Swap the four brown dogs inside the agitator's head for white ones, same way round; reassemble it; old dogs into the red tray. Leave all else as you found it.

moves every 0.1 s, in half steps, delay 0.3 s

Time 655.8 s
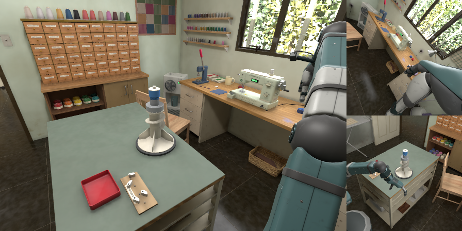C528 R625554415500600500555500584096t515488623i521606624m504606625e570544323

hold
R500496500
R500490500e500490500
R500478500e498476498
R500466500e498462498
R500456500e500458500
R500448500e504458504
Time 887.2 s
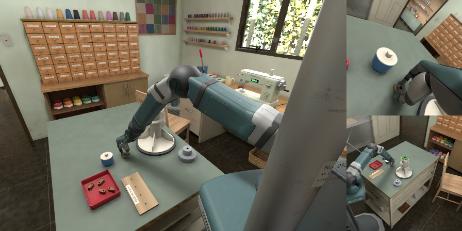C528 R437650436500600500424500565016t515524624i515568626m506544572e509534380

R502452501m500500497
R506430505500502500500
R517404515500504500500
R532384526500506500500
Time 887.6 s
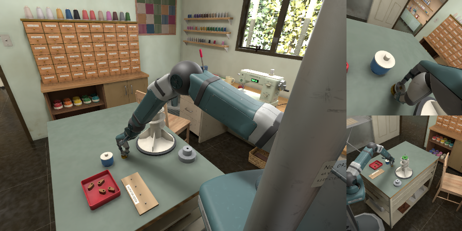C528 R438644436500600500424500565016t515524624i516567626m506544568e510530379

R547374537500510500500
R558374547498512499500
R560376550498512499500
R562376551498512499500
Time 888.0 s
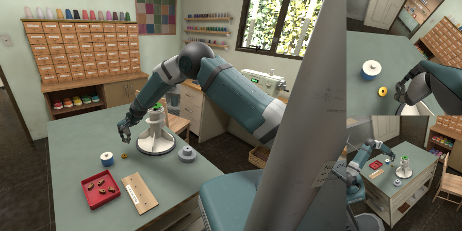C528 R443622441499600500427499568016t515524625i516567626m506544567e518515376

R562376551500514500500
R564378552500514500500
R567382556500514500500
R571402560499514497500
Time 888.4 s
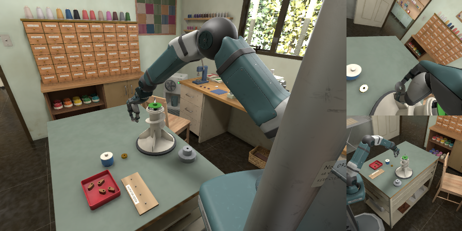C528 R455596450500600500434500575016t515524624i516567626m506544567e530503373

R576436564499516497500
R569470556500514500500
R549490541500510500500
R529498523500506500500
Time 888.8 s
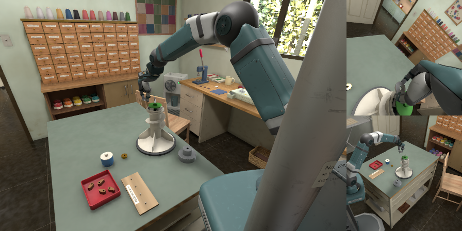C528 R469577462500600500442500581016t515524624i516567626m506544567e538497373

R511500510
hold
R502500501
hold
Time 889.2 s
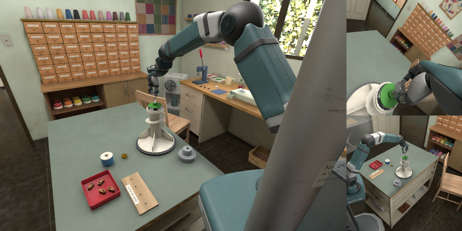C528 R476575468500600500446500584016t515524624i516567626m506544567e541497374

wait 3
R502504501505500503500
R504510502510500507500
R504520500508500506500
R503526499505500503500
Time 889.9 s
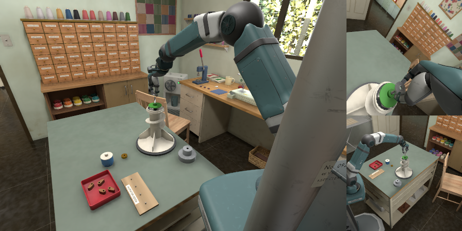C528 R476575468500600500446500584016t515524624i516567626m506544567e541497374

R500532500502500501500
R499532502
R500530500
R500526500
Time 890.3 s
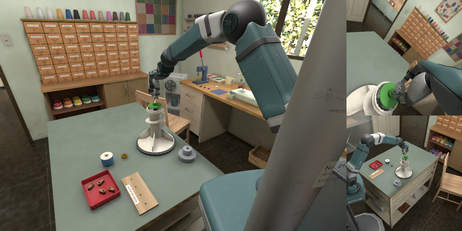C528 R477580468497600505446494584016t515524624i516567626m506544567e541497374

R501524498
R500520500
R502512501
hold
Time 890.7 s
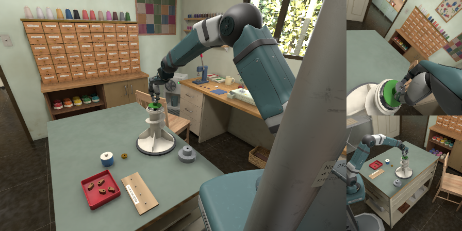C528 R477586468497600505446494584016t515524625i516567626m506544567e540498376

hold
hold
hold
Rt501503499i500497499
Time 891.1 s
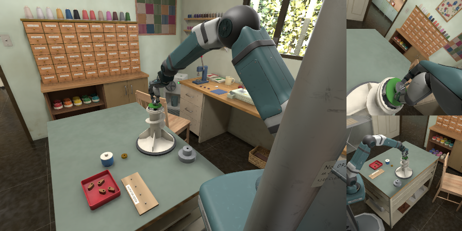C528 R477588468497600505446494584016t515524625i516567626m506544567e540499376

Rt500501500i500500501
Rt500498500i500502500
Rt500496500i500504500
Rt500490500i500510499m500500502
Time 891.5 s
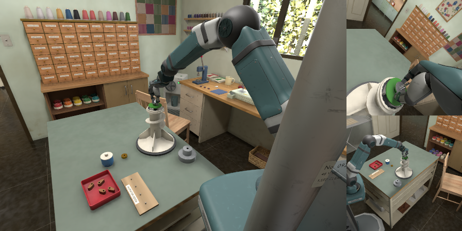C528 R477588468497600505446494584017t515524624i515568626m506544567e540499376

Rt500492500
Rt500496500i500506500m500500505
R500500500i500501500m500500505
R500494500
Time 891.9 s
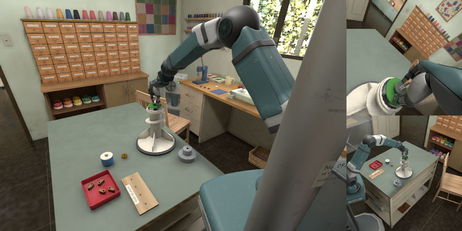C528 R477588468497600505446494584029t515516625i515576626m506544569e540499376

R500482500m500500502
R500468500
R500458500
R500452500
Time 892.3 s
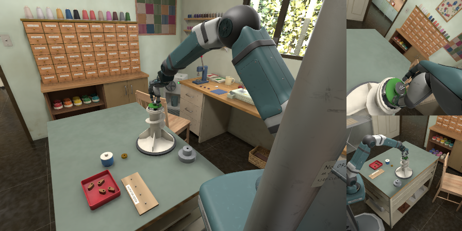C528 R477586468497600505446494584030t515516624i515578626m506544574e540498376

R499450497
R494464495
R485486489500498500500
R474518479498494499500
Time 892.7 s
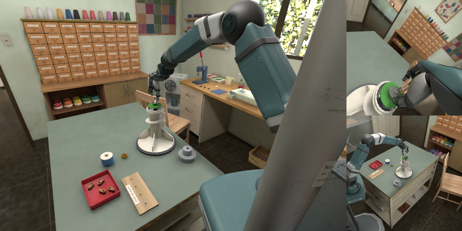C528 R477577468497600505446494584030t515516624i515578626m506544574e542496373

R462550469498492499500
R449580458498488499500
R439600451498486499500
R433610444496484498500
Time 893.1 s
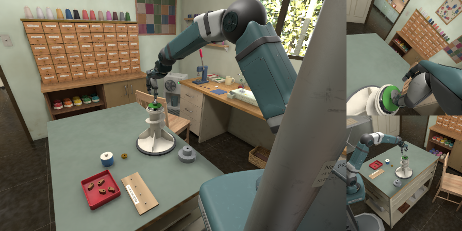C528 R472579464497600504443495582030t515516624i515578626m506544574e540496373

R430614443496484498500
R429614440498484499500
R429614440498484499500
R429612440498484499500
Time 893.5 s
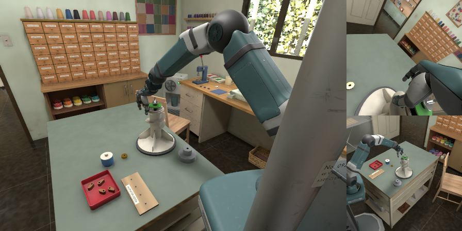C528 R459601454498600502435497576030t515516624i515578626m506544574e530504375

R428612442496486498500
R436608448498488499500
R451600459498490499500
R471580473500494500500
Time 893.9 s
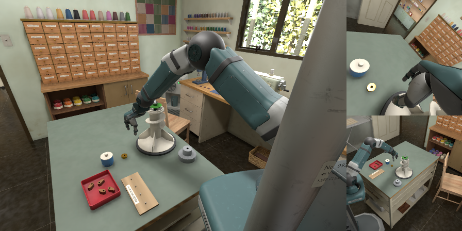C528 R445624442500600501427499569030t515516624i515578626m506544574e518516377

R488556488
R495530496
R498512499
R499502497
